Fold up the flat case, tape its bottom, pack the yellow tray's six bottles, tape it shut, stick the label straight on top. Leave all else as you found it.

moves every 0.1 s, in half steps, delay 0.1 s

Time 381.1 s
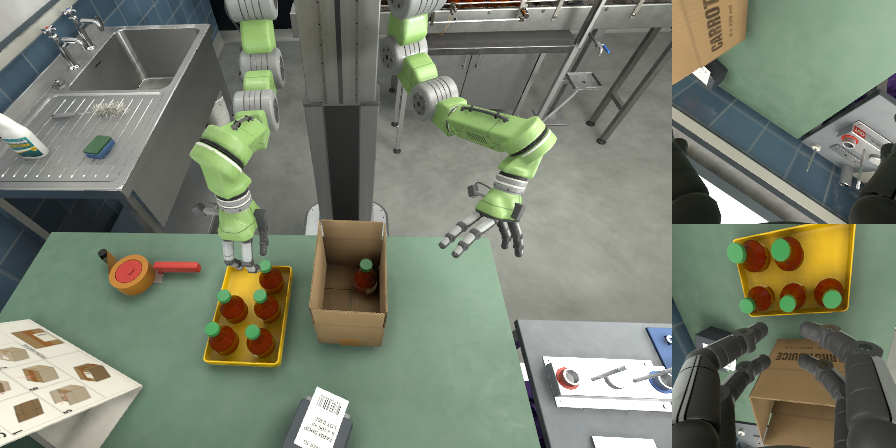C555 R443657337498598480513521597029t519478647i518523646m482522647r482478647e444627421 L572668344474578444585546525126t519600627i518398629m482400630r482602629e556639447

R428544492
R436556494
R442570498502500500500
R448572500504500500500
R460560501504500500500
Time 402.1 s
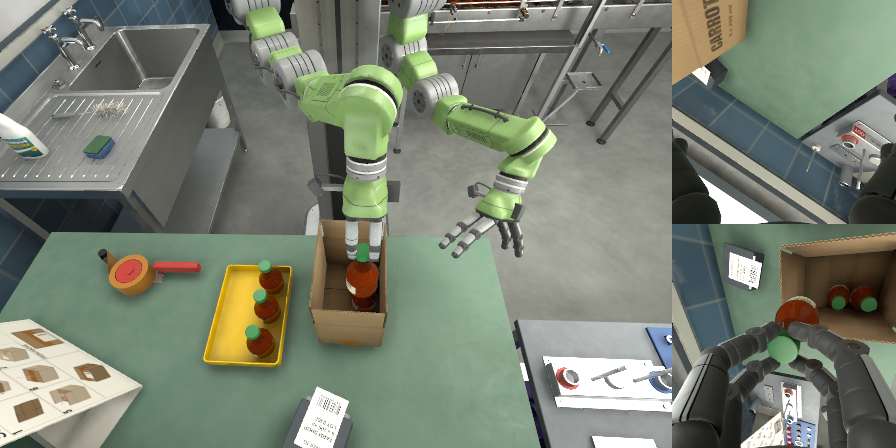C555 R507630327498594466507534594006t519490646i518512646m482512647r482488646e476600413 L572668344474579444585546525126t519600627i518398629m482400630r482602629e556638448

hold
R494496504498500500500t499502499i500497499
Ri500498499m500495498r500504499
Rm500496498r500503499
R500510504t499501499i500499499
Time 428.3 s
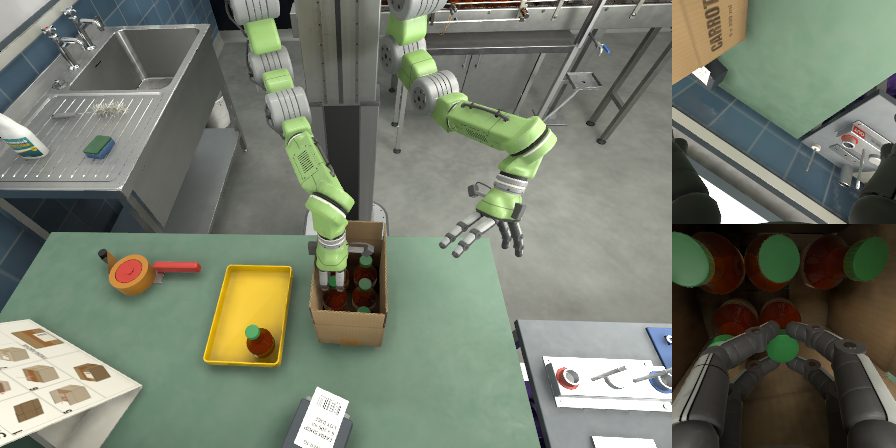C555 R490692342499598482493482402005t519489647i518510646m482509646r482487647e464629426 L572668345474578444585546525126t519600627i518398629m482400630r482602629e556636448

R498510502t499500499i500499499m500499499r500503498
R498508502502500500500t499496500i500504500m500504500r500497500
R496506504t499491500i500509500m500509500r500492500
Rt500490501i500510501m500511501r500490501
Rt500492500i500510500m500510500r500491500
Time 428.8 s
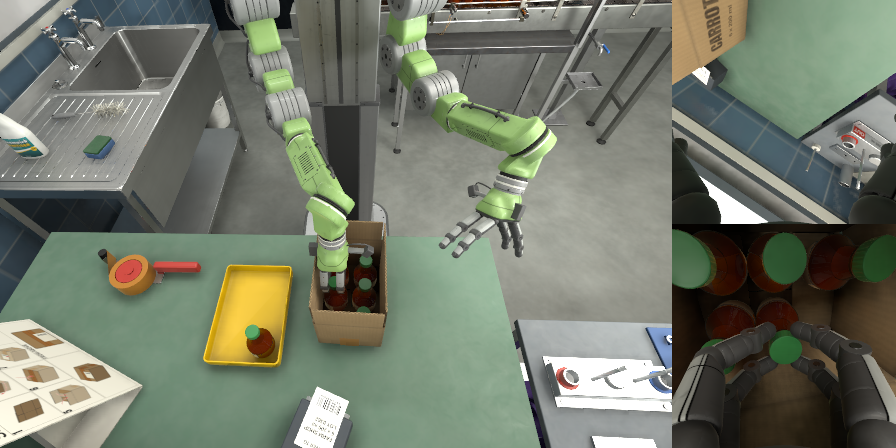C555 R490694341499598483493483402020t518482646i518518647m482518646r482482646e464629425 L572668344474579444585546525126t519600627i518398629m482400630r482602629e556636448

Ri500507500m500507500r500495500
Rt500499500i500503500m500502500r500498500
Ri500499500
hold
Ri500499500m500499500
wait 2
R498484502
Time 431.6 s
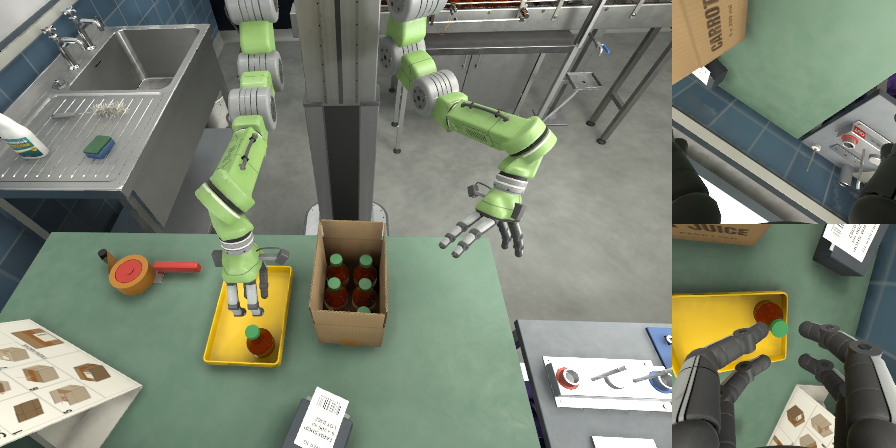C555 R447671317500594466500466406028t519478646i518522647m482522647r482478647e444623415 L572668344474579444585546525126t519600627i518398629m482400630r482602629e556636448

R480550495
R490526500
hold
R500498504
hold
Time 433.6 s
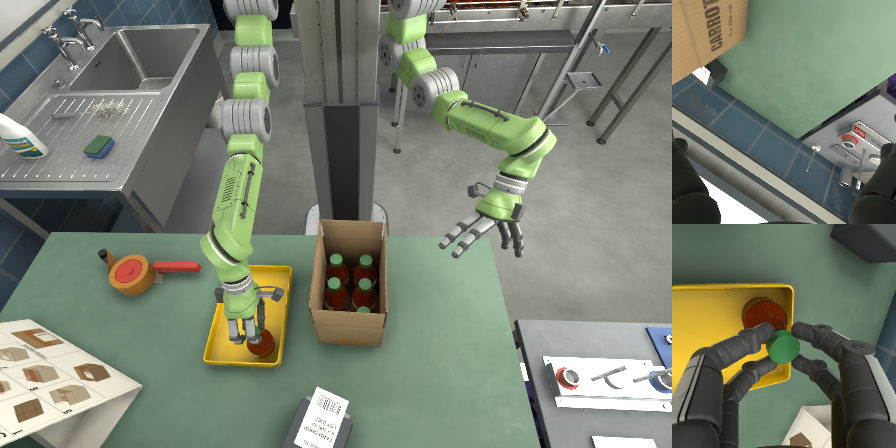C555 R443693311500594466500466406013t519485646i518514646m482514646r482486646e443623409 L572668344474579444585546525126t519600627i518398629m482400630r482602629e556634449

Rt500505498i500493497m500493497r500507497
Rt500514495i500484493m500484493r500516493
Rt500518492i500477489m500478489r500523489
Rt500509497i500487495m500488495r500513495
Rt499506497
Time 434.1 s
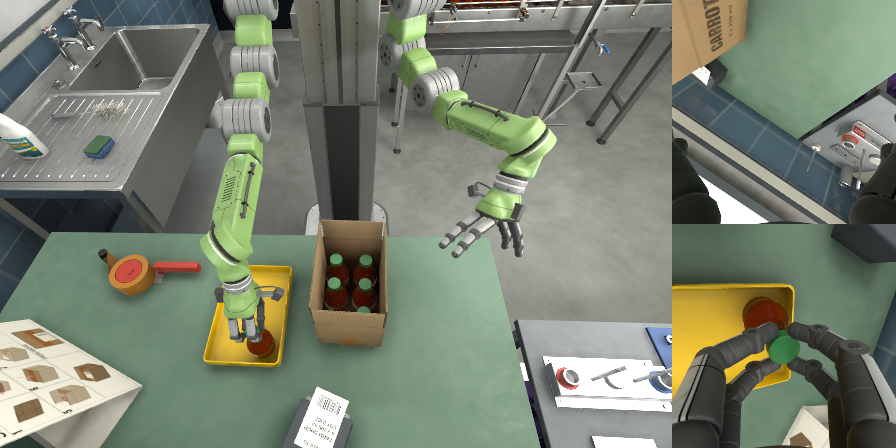C555 R443693311500594466500466406006t519489644i518510644m482509644r482490644e443623409 L572668344474579444585546525126t519600627i518398629m482400630r482602629e556634449

Rt499506498
R500498504i500488495
hold
hold
R498500504
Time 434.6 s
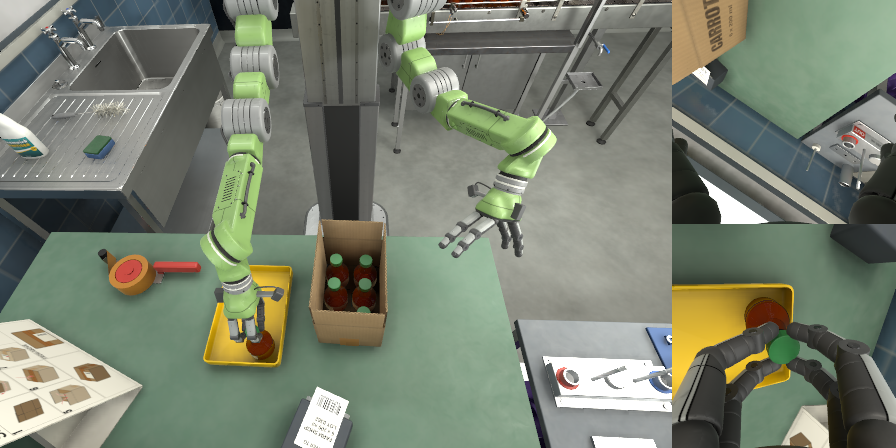C555 R443693311500594466500466406007t519488645i518510645m482509644r482489644e443623409 L572668345474579444585546525126t519600627i518398629m482400630r482602629e556634449

hold
hold
R500490504
R500476504
R500448502
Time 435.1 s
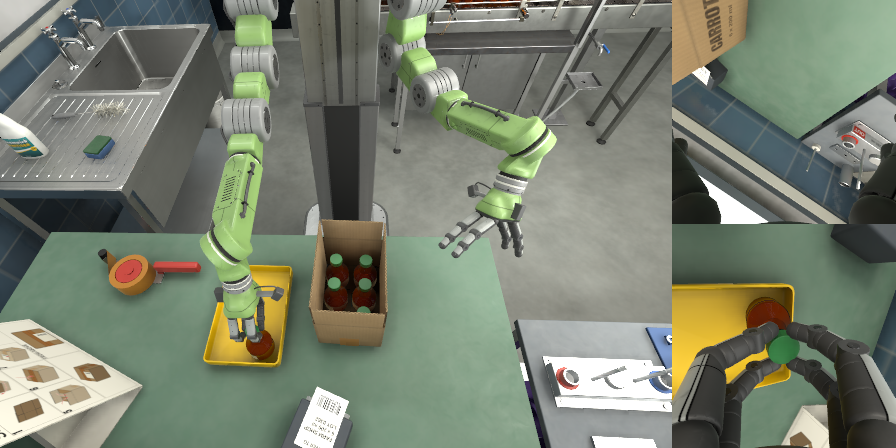C555 R443692311500594466500466406006t519488645i518510645m482509644r482489645e443622409 L572668344474579444585546525126t519600627i518398629m482400630r482602629e556634449

R498424504t499509496i500486494m500488494r500514493
R498404504t499508496i500488494m500489495r500513494
R500394504t499509495i500486493m500487493r500516492
R502390504t499511495i500483492m500485493r500518492
R502392504t499512495m500484492r500519491
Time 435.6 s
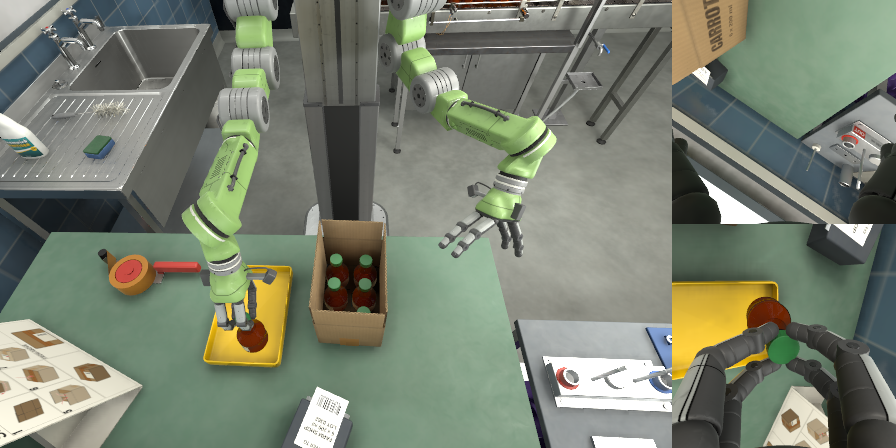C555 R443667311500594466500466406006t519488645i518510644m482509644r482490644e443614410 L572668345474579444585546525126t519600627i518398629m482400630r482602629e556634449

R508392506i500483492
R514392508i500483491
R520398511
R526404513500502500500e514452494
R539418519e520472493 Le502498496
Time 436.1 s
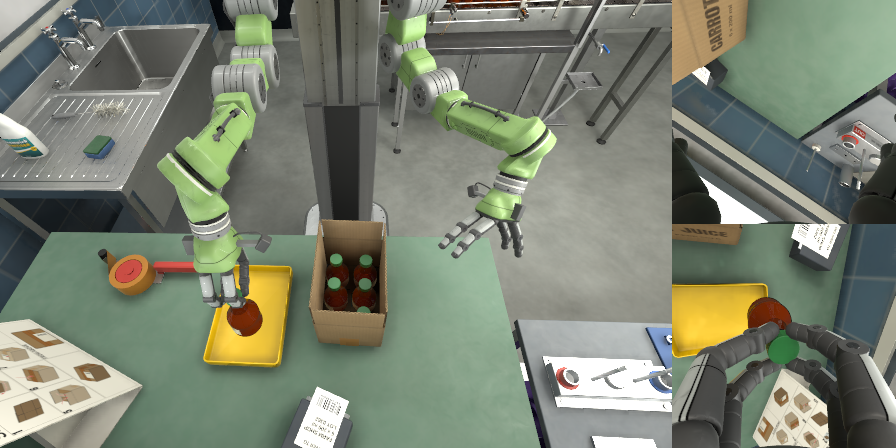C555 R448640312500594465500465406005t519489645i518510644m482509644r482490644e445601409 L572668344474579444585546525126t519600627i518398629m482400630r482602629e556634449

R553436522500502500500e528480497
R569460528502504500500e536488505
R583478531
R593492535500504500500
R597492537500504500500
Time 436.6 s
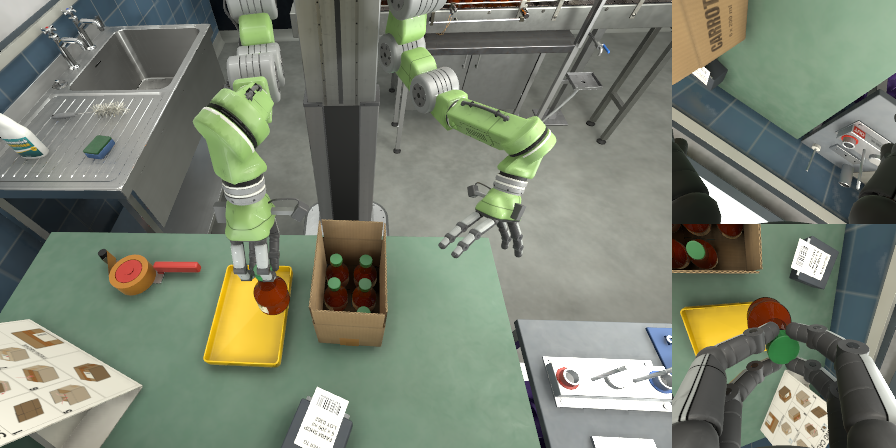C555 R468631319499594466497466406005t519489645i518510644m482508644r482490644e456599412 L572668344474579444585546525126t519600627i518398629m482400630r482602629e556634449

R597496539500504500500
R591496537500506500500
R575498532
R553498522500502498500
R526498513
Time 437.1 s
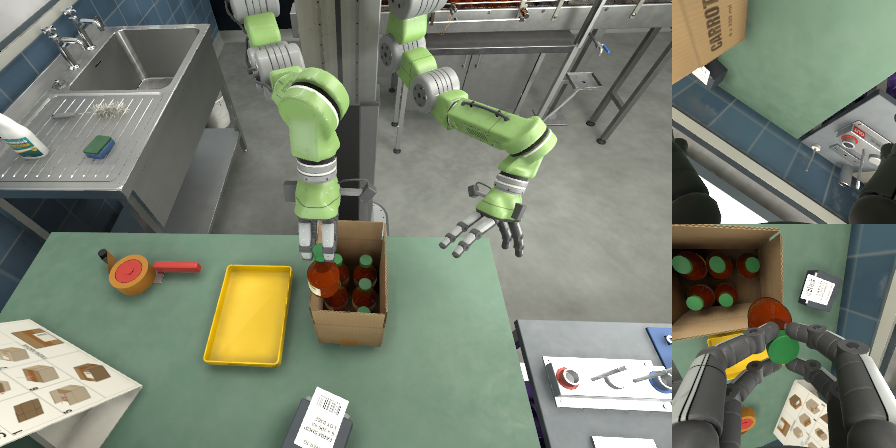C555 R490630327497594466494466406005t519489645i518510644m482508644r482490644e467598417 L572668345474579444585546525126t519600627i518398629m482400630r482602629e556634449

hold
hold
hold
hold
hold
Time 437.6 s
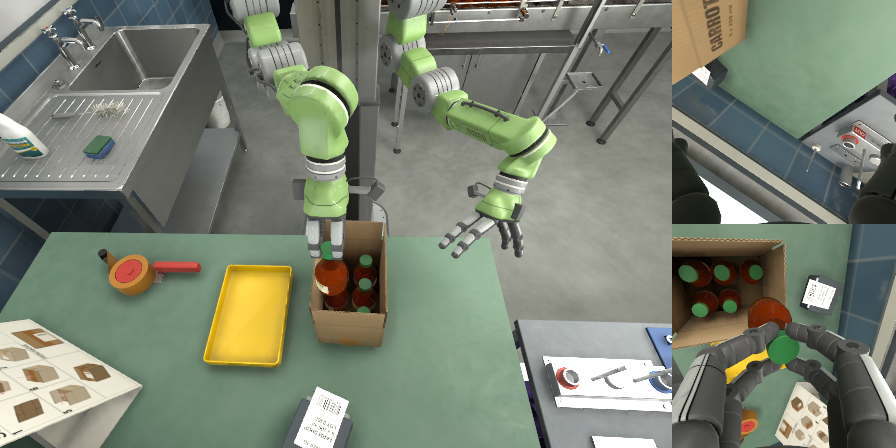C555 R491631327498594466494466406005t519489645i518510644m482508644r482490644e467598417 L572668344474579444585546525126t519600627i518398629m482400630r482602629e556634449

hold
R496496506
hold
R496496504
hold
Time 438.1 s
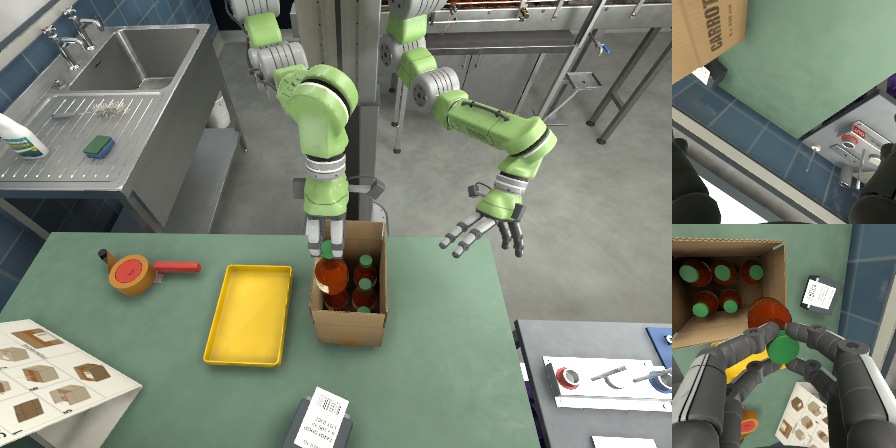C555 R491630328498594466494466406005t519489645i518510644m482508644r482490644e467598417 L572668344474579444585546525126t519600627i518398629m482400630r482602629e556634449

hold
R496520502
R494546500
R490576500
R488594498
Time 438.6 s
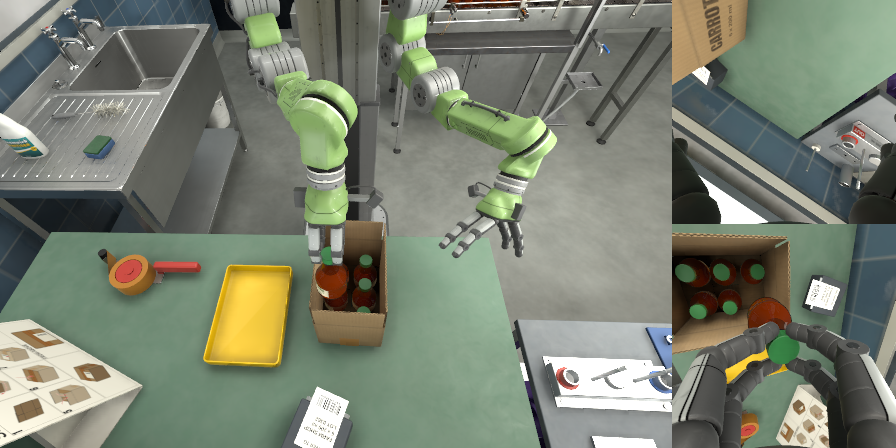C555 R490640327498594466494466406005t519489645i518510644m482508644r482490644e466604418 L572668344474579444585546525126t519600627i518398629m482400630r482602629e556634449

R488604494
R492602490i501483492m501485493r501519491
R496600490i501483492m501485493r501519491
R498596492i501483492m501485493r501518491
R498592498i501483491m501484492r501518490
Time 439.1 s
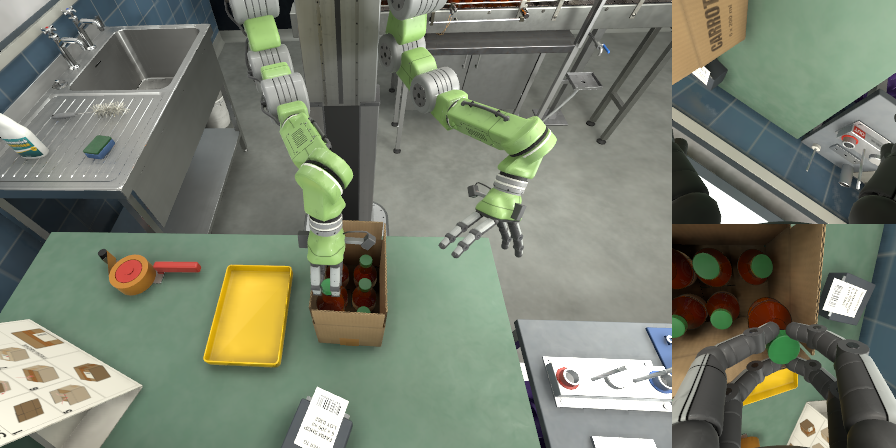C555 R489668324498594466494466406005t519489645i518510644m482509644r482490644e465618418 L572668344474579444585546525126t519600627i518398629m482400630r482602629e556634449

R498588502
R498578504t499511494i501483491m501484492r501518490
R498566504i501483491m501484492r501518490
R498550504i501483492m501485493r501518491e500524496 Le502498496
R498534504i501483492m501485493r501518491
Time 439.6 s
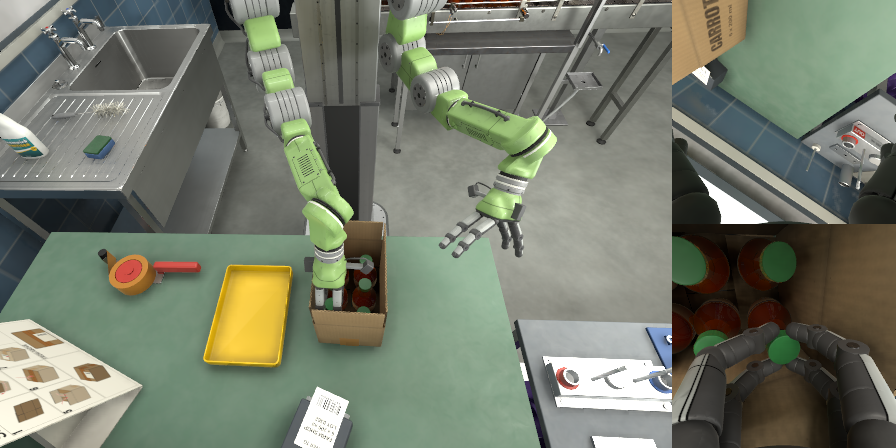C555 R489689324498594466494466406005t519489644i518510644m482509644r482491644e465626418 L572668344474578444585546525126t519600627i518398629m482400630r482602629e556634449

R498520502t499511495i501483492m501484493r501518491
R498514502t499508496i501487494m501488494r501514493
R498508504t500503499i500495498m500496498r500505498
Rt500499500i500501500m500501500r500499500
Rm500501500
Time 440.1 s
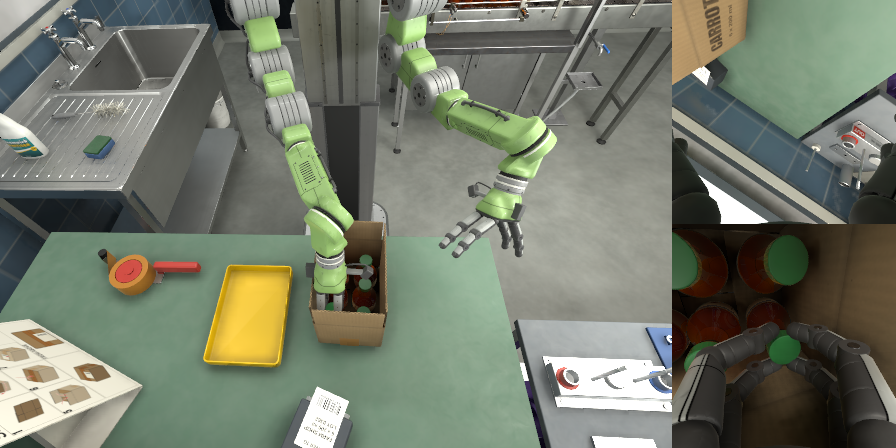C555 R489692324498594465494465406007t519488645i518511645m482510644r482490644e465627418 L572668345474578444585546525126t519600627i518398629m482400630r482602629e556634449

Rt500498500i500501500m500501500r500498500
Rt500497500i500501500m500502500r500497500
Rt500493501i500505500m500507501r500493501
Rt499491501i500508500m500510501r500490501
Rt499494501i500509501m500511501r500490502
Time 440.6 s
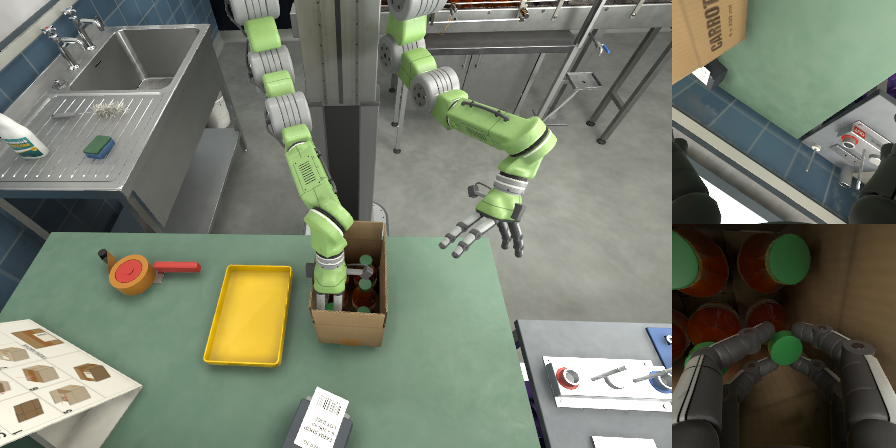C555 R489693324498594466494466406020t519481645i518517645m482517645r482484645e465628418 L572668344474579444585546525126t519600627i518398629m482400630r482602629e556634449

Ri500508501m500510501r500494501
Rt500499501i500506501m500507501r500498501
Ri500501501m500501501
Ri500498501m500498501
Ri500497500m500497500
hold
R498496502
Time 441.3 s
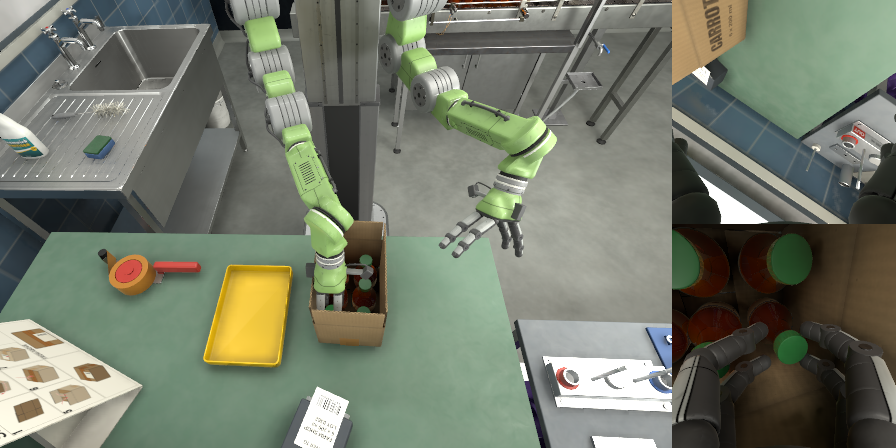C555 R489693324498594466494466406029t519478647i518522647m482523647r482478646e465628418 L572668344474579444585546525126t519600627i518398629m482400630r482602629e556634449

R498484502
R498468504
R498446506
R498428508
R498414512
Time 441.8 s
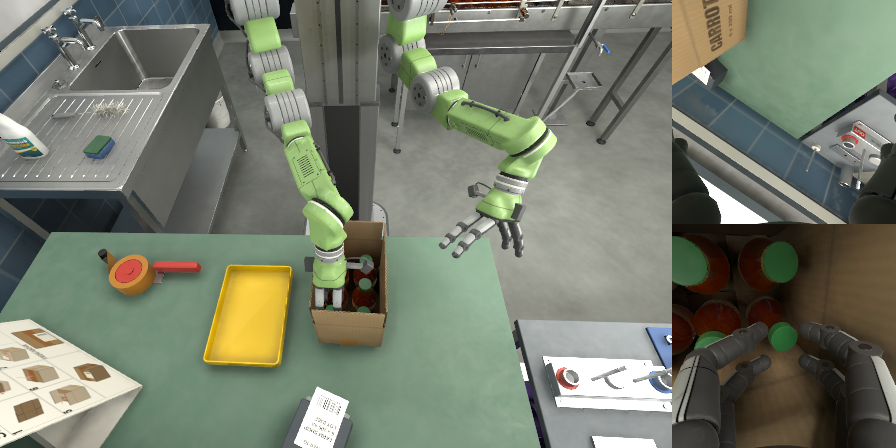C555 R489682324498594466494465406028t519478647i518522646m482523646r482478646e465625419 L572668344474579444585546525126t519600627i518398629m482400630r482602629e556634449

R499406518
R499402520
R497404522500498502500t500497500i500503500m500503500r500497500
R491418530498494504500t500491500i500509500m500508500r500491500
R483434541496488506500t500486500i500514500m500514500r500486500
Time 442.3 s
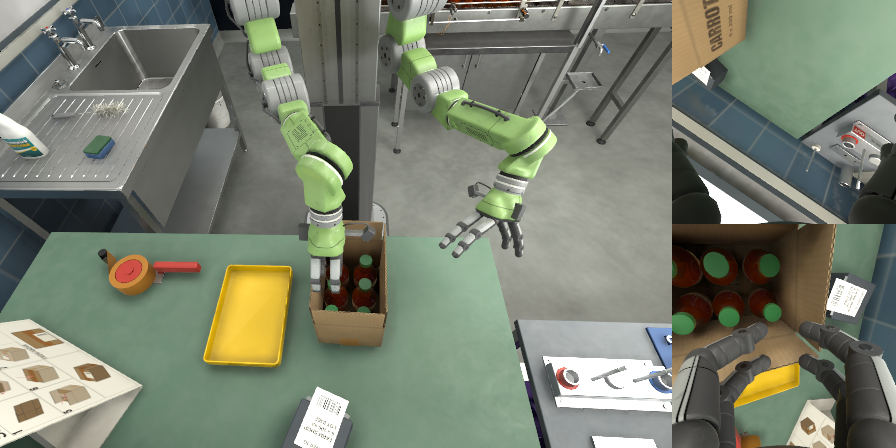C555 R488658330497593464496464407034t519475647i518525647m482525646r482476646e464617423 L572668344474579444585546525126t519600627i518398629m482400630r482602629e556634449

R474454555492482510500t500483500i500517500m500517500r500482500
R466468563490476514500t500482500i500518500m500519500r500481500
R462476567488472514500t500482500i500519500m500519500r500481500
R460478569488472514500t500482500i500519500m500519500r500481500
R460480569488472516500t500482500i500519500m500519500r500481500
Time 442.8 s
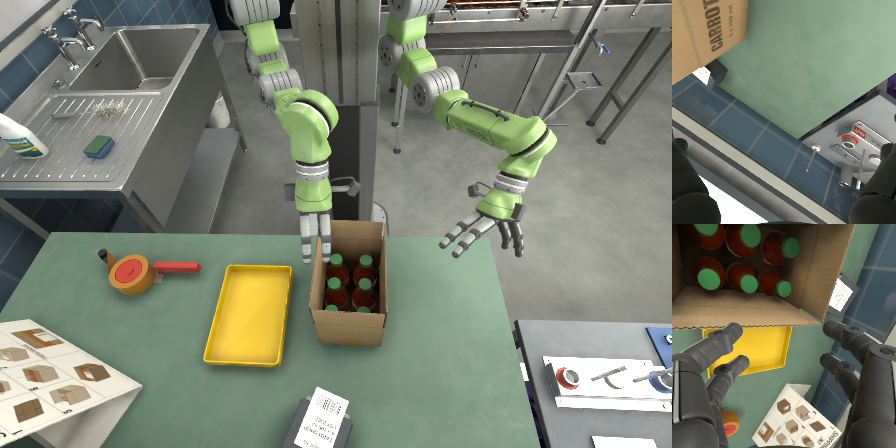C555 R480649345496589454521456413087t519448647i518551647m482551647r482449647e458626440 L572668345474578444585546525126t519600627i518398629m482400630r482602629e556634449

R462480565490474516500t500481500i500519500m500519500r500481500
R468484553492478512500t500485500i500517500m500517500r500483500
R477490539494484508500
R487496520t500495500
R494498508500498502500i500501500m500501500
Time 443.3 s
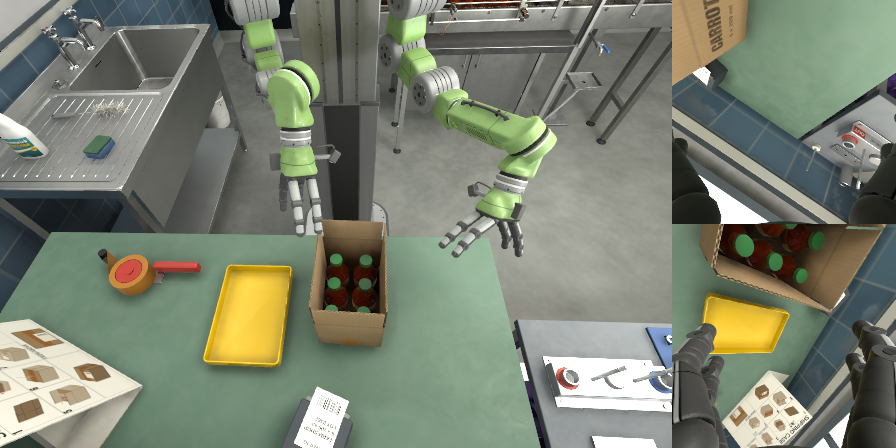C555 R473645357497585447539452421126t519427647i518574647m482574647r482426647e453631453 L572668345474578444585546525126t519600627i518398629m482400630r482602629e556634448

Rt500499500
hold
hold
hold
B502497502
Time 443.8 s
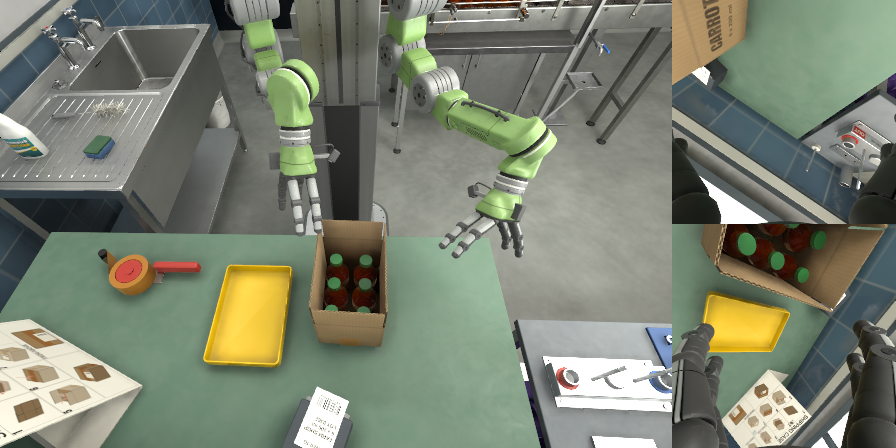C555 R473645357496585447540453421126t519426647i518574647m482574647r482426647e453631453 L572668344474579444585546525126t519600627i518398629m482400630r482602629e556634448

B508487509
R496500500 B516473519
B523462527
B527455531
B528453531
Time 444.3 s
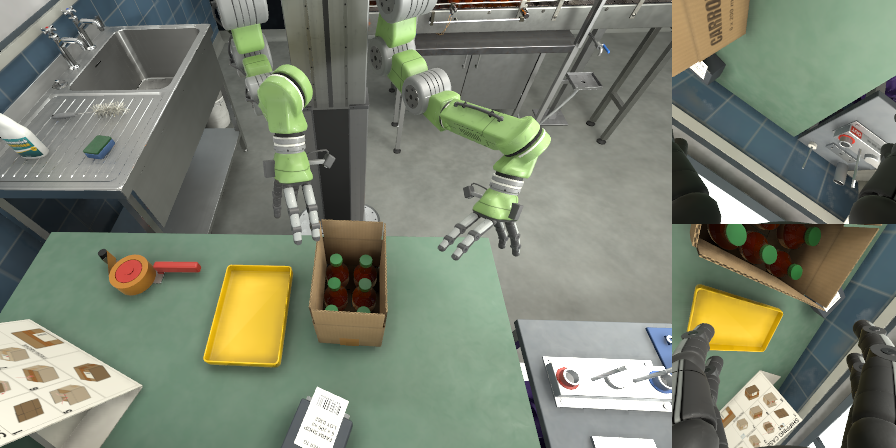C555 R469645348500585447546453424126t519426647i518574647m482574647r482426647e441631441 L568667342478578442583546531126t519600627i518398629m482400630r482602629e544634444

B525457529
B520466524
B513479516
B505492506
hold
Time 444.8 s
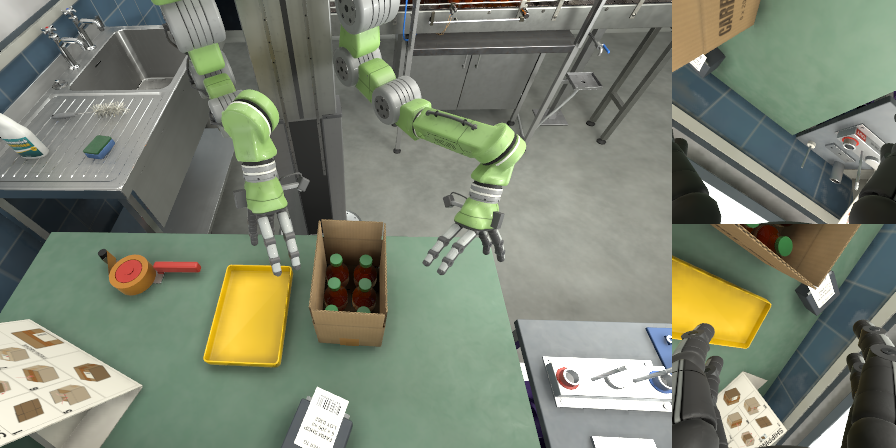C555 R464645336504585448551453428126t519426647i518574647m482574647r482426647e430631428 L563668338483579441580546538126t519600627i518398629m482400630r482602629e533634439

hold
hold
hold
hold
hold
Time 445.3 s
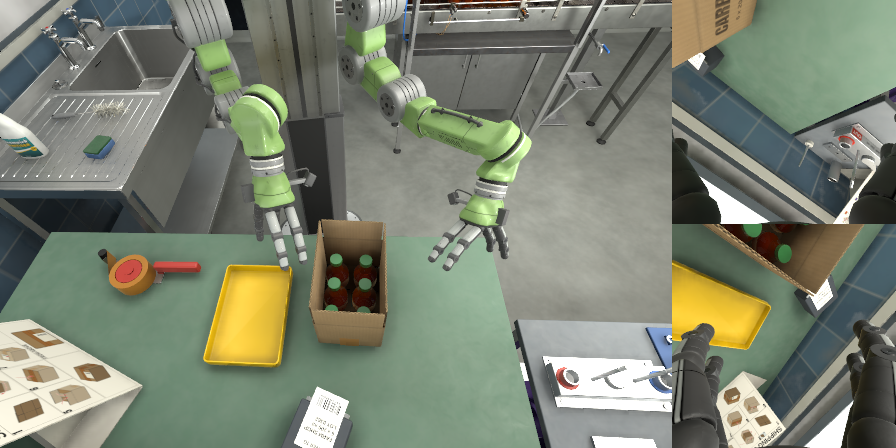C555 R464645337504585448551453428126t519426647i518574647m482574647r482426647e431631429 L563668339483579441581546537126t519600627i518398629m482400630r482602629e533634439

hold
hold
hold
R494510499511512491500t500497498i500503498m500503498r500497498e502500482 L480490518503510492500
R483528490522526482500t500496497i500504497m500504497r500496497e502500464 L454482529510520483500e483506506
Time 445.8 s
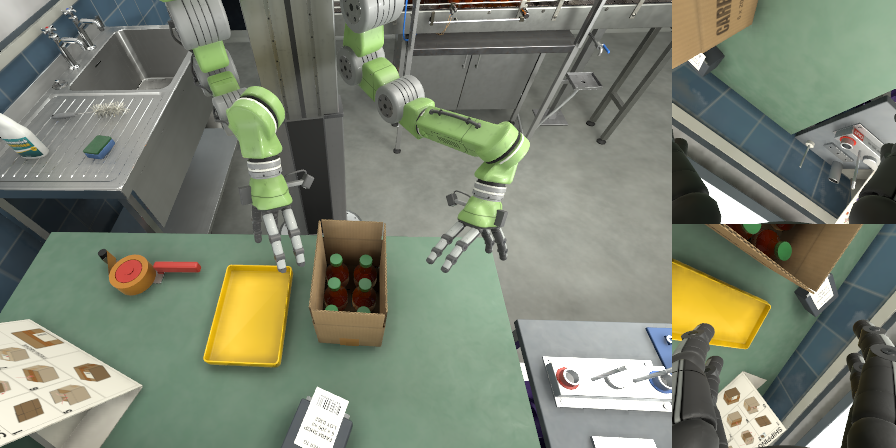C555 R464646337504586450547454425126t519425647i518574647m482574647r482426647e431631427 L563667340483579442582544536126t519600627i518398629m482400630r482602629e532634440

R472540485536542472500r500496498e497484455 L429472542515532476500e475512509
R463544486542552467500e489468454 L409466554520542468500e468512512
R465530492537548472500e486464462 L402462561522546464500e465510510
R474520499528536481500e490480469 L402462565522546464500e467510504
R488506503515520490500 L404462567522546466500e465500504
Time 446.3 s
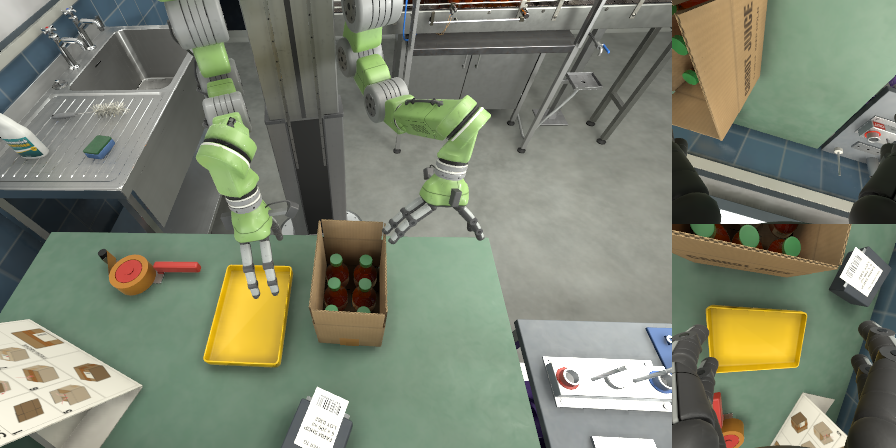C555 R457656334512597477503477403126t519422644i518578644m482578644r482422645e428625417 L540659354491591461599513507126t519600627i518398629m482400630r482602629e523637444

L406464567524546467500e465488506
R500496504 L408466566522546466500e464482512
L410476560516542470500e467488520
Re500498498 L420498551503532478500e475514537
L431524542487520488500
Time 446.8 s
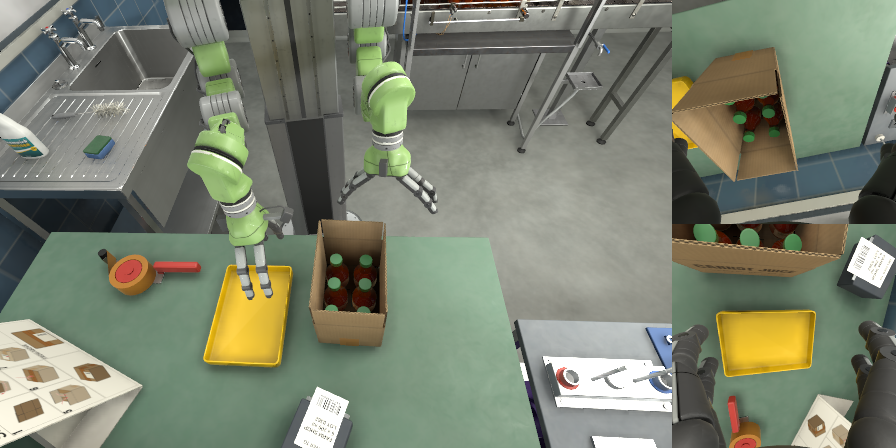C555 R456656335512597479500479402126t519422644i518578644m482578644r482422645e428624416 L517652371506596473595486471126t519600627i518398629m482400630r482602629e514637450

L450550530473508503500
L465564522462500514500
L476572515456494517500e512568622
L482574512454492519500
L487574509451490520500
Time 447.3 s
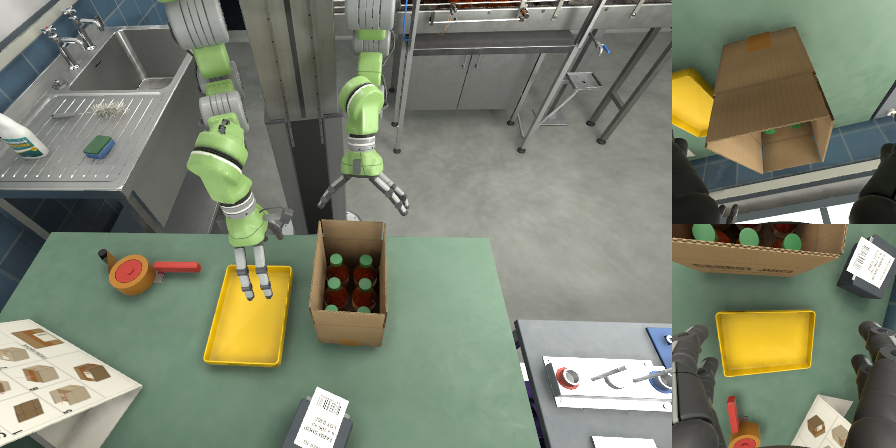C555 R457656334512597479500479402126t519422644i518578644m482578644r482422645e428624416 L507669375499581442596485477126t519600627i518398629m482400630r482602629e516657477

L485574508451490520500
L483576506451490520500
L483578506451490520500
L487572507454490519500
Re500508496 L489564507460492517500e518492534
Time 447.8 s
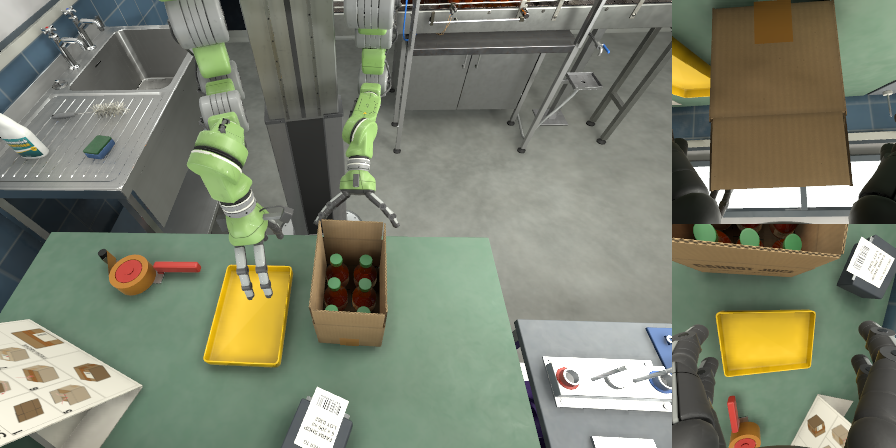C555 R457656335512597479500479402126t519422644i518578644m482578644r482422645e428624416 L503689375494545411600496492126t519600627i518398629m482400630r482602629e522659505

L487544507472496513500
hold
L496504504
hold
hold
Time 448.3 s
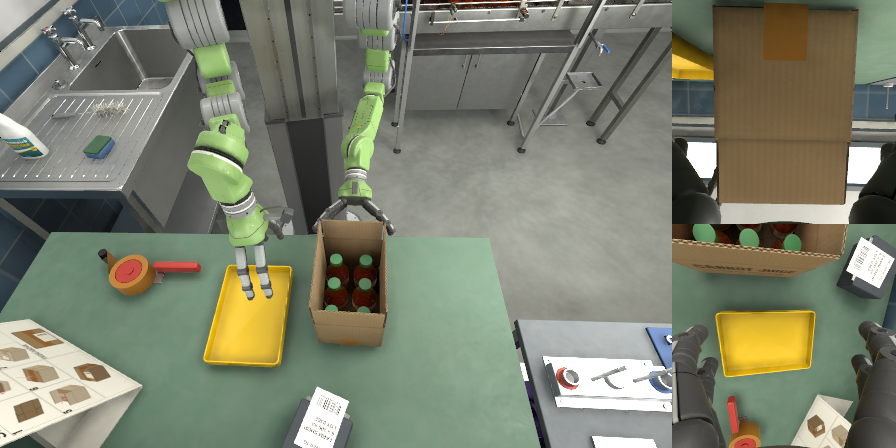C555 R457656335512597479500478402126t519422644i518578644m482578644r482422645e428625416 L502693376494537408600500493126t519600627i518398629m482400630r482602629e525658508

hold
hold
R500500502
R500500500 L498500502
R500500500
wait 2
L498504482e492500479
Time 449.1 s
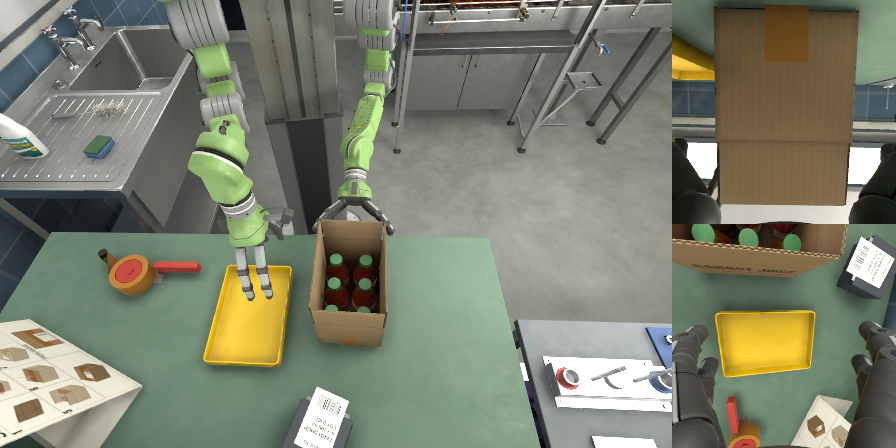C555 R457656334512597479500478402126t519422644i518578644m482578644r482422645e428625416 L502693375494538408600500493126t519600627i518398629m482400630r482602629e525658507

L497510459500498500500
L496512449
R506500499 L497514455500498500500t500496503i500503502m500503502r500497502
R539500492502502502500 L499506474t500491509i500510506m500510506r500490506
R574504485505504507500 L499502494t500487511i500513508m500513508r500487508
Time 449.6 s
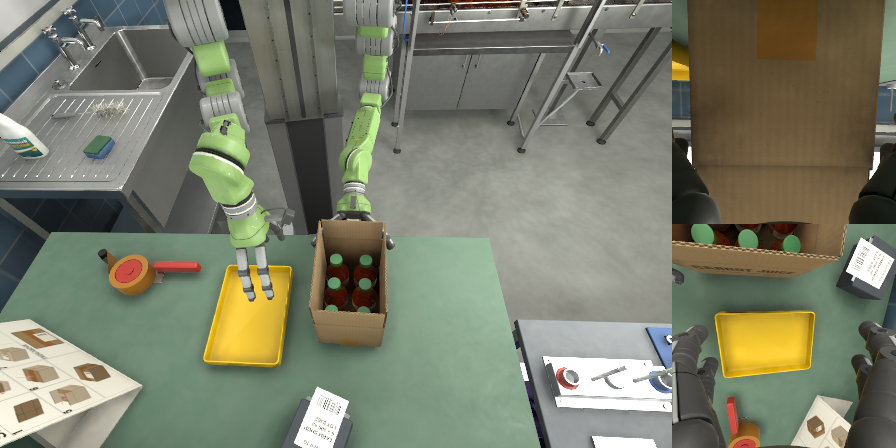C555 R460656333512597479500479402126t519422644i518578644m482578644r482422645e430624414 L501696364495537407600500495126t519597630i518401631m482403632r482599631e521662497

R593504483507506509500 L500498502t500488510i500512508m500499500r500501500
R597504481505506509500 Lt500487509i500511507m500497498r500504498
R595504479505504507500 Lt500500499i500511508
R593506479505504507500 Lt500497501i500507503m500508505r500494503
R593506479505504507500 L496500498t500490504i500518508m500517510r500485509
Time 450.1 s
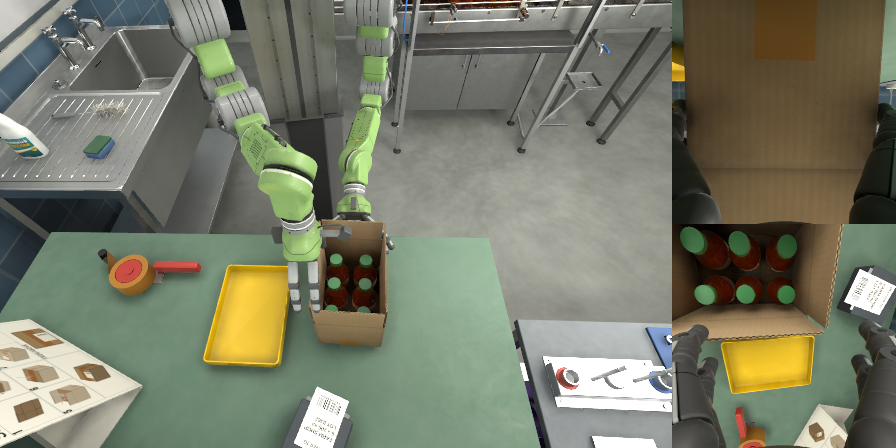C555 R485658328503599486497486401126t519422644i518578644m482578644r482422645e446613402 L501696365495537407600500495126t519589637i518410638m482403632r482599631e521662497

R589508480503504506500e568466456 Lt500482508i500527510m500526513r500476513e498500498
R566528486502504502500e548498469 Lt500479509i500528510m500525512r500478512e498498498
R539552492 Lm500522511
R514558502 Li500528510m500520510r500482509
R501548508 Lr500483509
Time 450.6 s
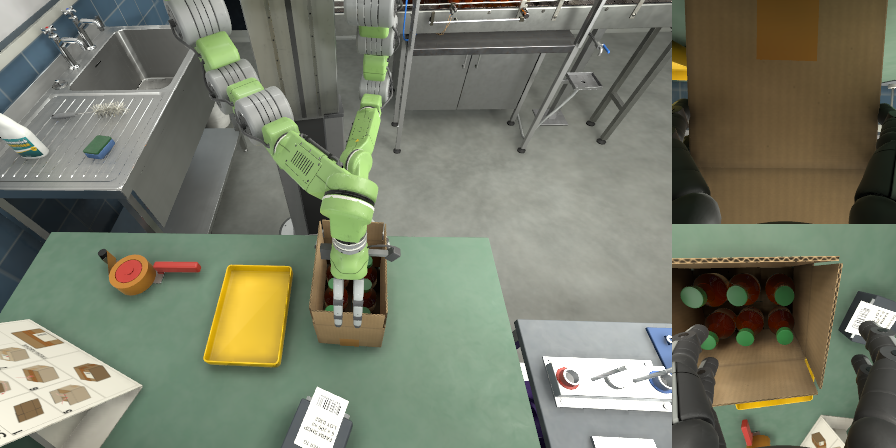C555 R500668325499599489495489401126t519422644i518578644m482578644r482422645e457612395 L502696365495537407600500494126t518587638i518413638m482409635r482592635e521662497

R498530520
R498516532
R499510544502500500500
R500512548
R498520548504500500500i500499501m500499501 Lm500519510r500484509
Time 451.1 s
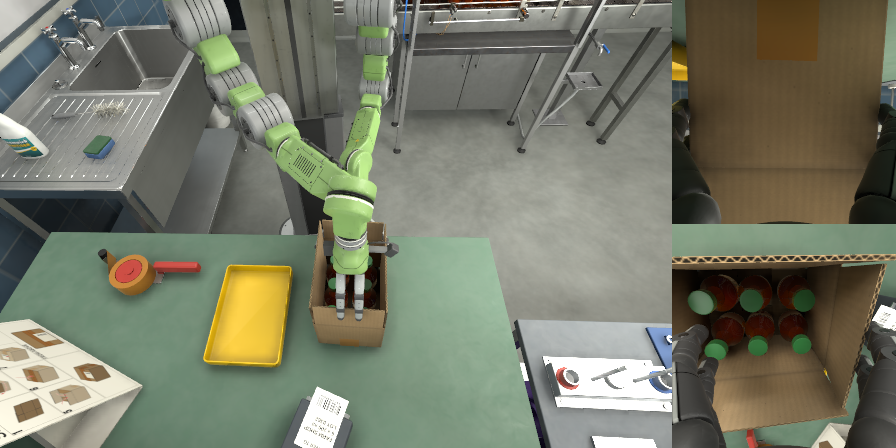C555 R501673333499599488495488401126t519422644i518580643m482580643r482422645e455619402 L502696365495537407600500494126t518588638i518413638m482410635r482592635e521662497

R499528544506500501500
R498534536510500499500i500495503m500496502
R499538526512500499500i500493504m500494503 Lt500479509m500518510r500485509
R498536516512500499500i500492505m500493504
R497536510512500499500i500492504m500492504
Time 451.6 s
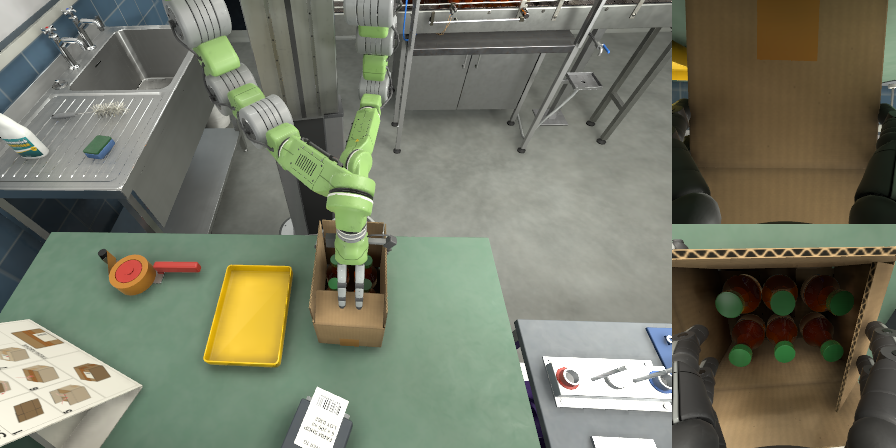C555 R501680341500600494495494400126t519422644i518581643m482581643r482422645e454623406 L501696365495537407600500494126t518588638i518414638m482409635r482593635e521662497

R496534502512500499500i500492504
R496528498i500493502m500494502
R496520498506500501500 Lt500478509r500485508
R496506498m500498501
R496470504502500500500i500499500m500499500
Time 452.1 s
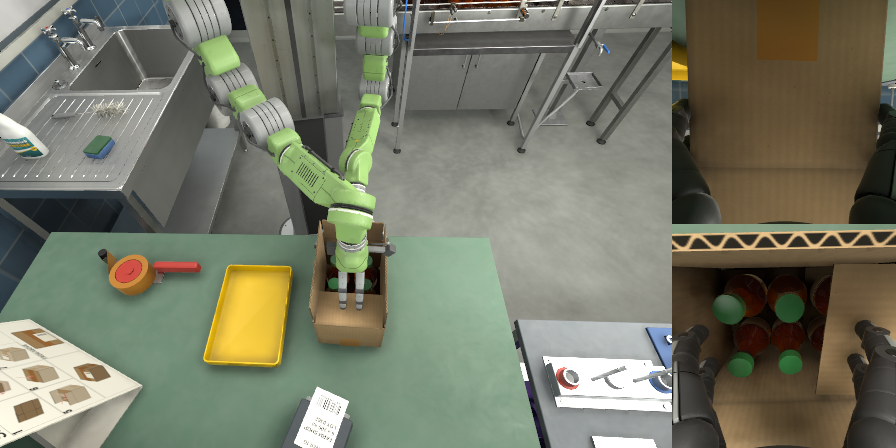C555 R501685341500600499495499400126t519422644i518574646m482574646r482422645e455623404 L502696365495537407600500494126t518588638i518413638m482409635r482593635e521662497

R495434509498500500500m500501500e497484508
R492414513494500499500i500501500m500501499e494476517 Lt500477509i500528510r500487507e500502496
R488408515490500501500m500502499
R481410528486500502500i500503499m500503499
R473420541484500502500
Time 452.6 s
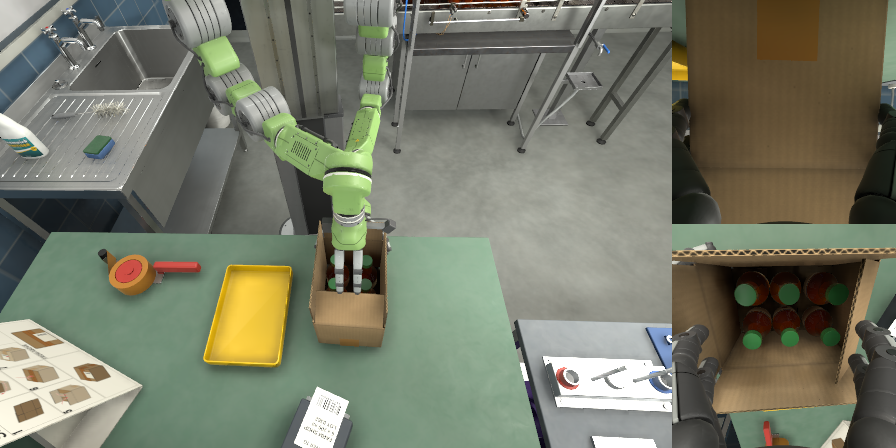C555 R499664345500600490495490401126t519422644i518576645m482576645r482422645e452618410 L502696365495537407600500494126t518588638i518413638m482409635r482592634e521662497

R473452557486500500500
R476486566488500501500
R480518550490500503500 Lt500476509m500518509r500488507
R485536522492500503500
R491538493494500501500
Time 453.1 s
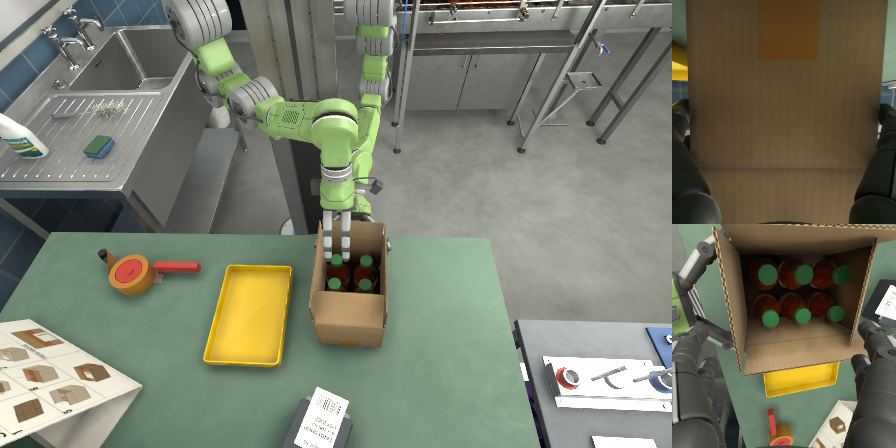C555 R494661357499598478495478403126t519422644i518577645m482578645r482422645e445624425 L501696365495537407600500494126t518588638i518414638m482409635r482593634e521662497

R495528473494500501500
R496514461
R495506457496500500500 Lt500475510m500516509r500489507
R495506457494500499500
R495512459494500499500t500501501
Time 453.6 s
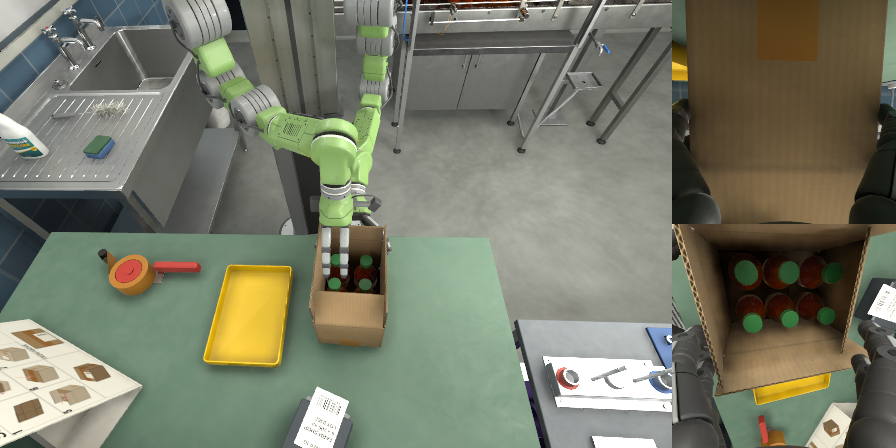C555 R493666348498597474495474404126t519420643i518577645m482578645r482419643e446626420 L501696365495537407600500494126t518588638i518413638m482409635r482593634e521662497

R494520463t500503502r500504502
R496528467r500505502 Li500529510r500490506
R497530473t500505502r500506502
R496530479498500500500r500506502
R496532485504500500500
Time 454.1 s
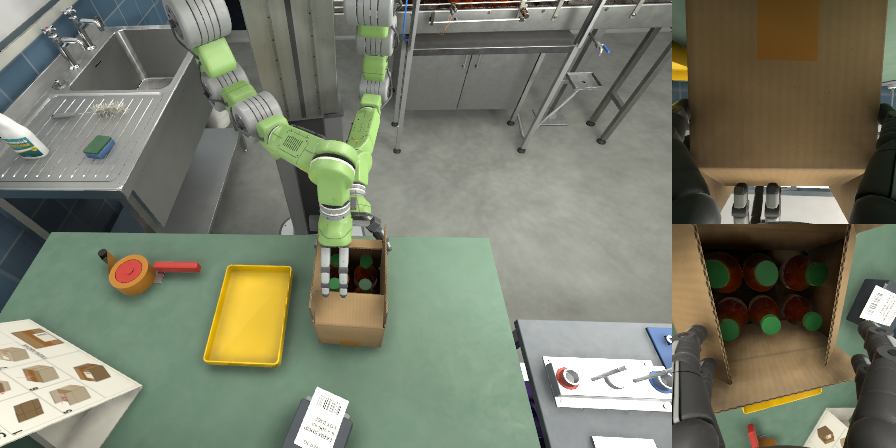C555 R493672340499596474495474404126t518422644i518577645m482578645r482421644e447627415 L501696365495537407600500494126t518588638i518414638m482409635r482593634e521662497

R497532488512500499500t500503501r500504502
R499534494520500498500
R498536502524500499500 Lt500474510m500516509r500491506
R497536506522500499500
R497534508518500498500t500499500
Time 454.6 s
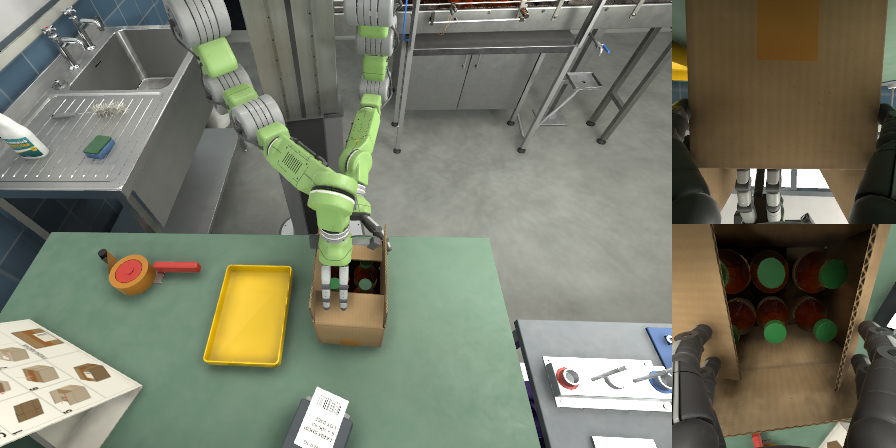C555 R493680339499600492495492400126t518425645i518579644m482578645r482425645e450623407 L501696365495537407600500494126t518588638i518414638m482409635r482594634e521662497

R497534508514500498500r500499500e502510484 Le500500496
R497532508510500499500t500498500m500499500e501516490
R497526508e500512496
R497520506t500499499e500510502
R497516506t500499499r500499499e500508502 Lt500473510m500515508r500491505
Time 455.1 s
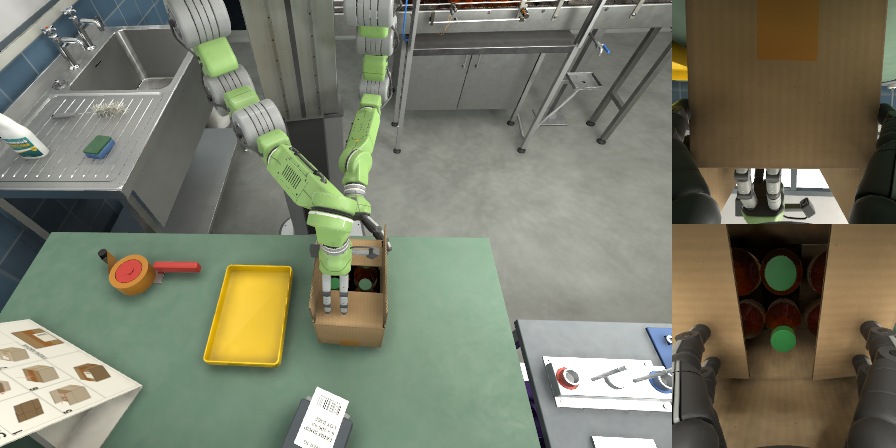C555 R493684340500600499495499400126t518423645i518579644m482579644r482424645e450624404 L501696365495537407600500494126t518588638i518414638m482409635r482594634e521662497

Ri500498501r500498499e500508502
Rm500498501
Rr500497499
Rt500499500
hold
Ri500498501r500498499 Lt500480509i500522509m500511507r500494504
